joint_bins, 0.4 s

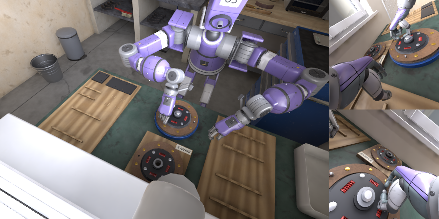R joints 114 37 -80 120 49 -89 77, 524 -62 47, -2 0 -100, 100 4 -2, 10, tips 18 29 107, 17 65 108, 6 43 73, -10 40 65. L joints 142 65 -108 113 94 -48 1, 522 188 72, 0 0 -100, -69 72 0, 43, tips 14 -18 124, 23 -75 126, 6 -76 126, -10 -40 66. Torso joints 288. Base. Camera 960 51 730, -57 -17 -80, -39 92 7

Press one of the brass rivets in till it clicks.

132 129 132 129 133 127 123 26 128 128 128 128 128 128 128 128 129 128 128 128 128 128 128 128 128 128 128 115 128 128 128 128 128 128 128 128 128 128 128 128 128 128 128 128
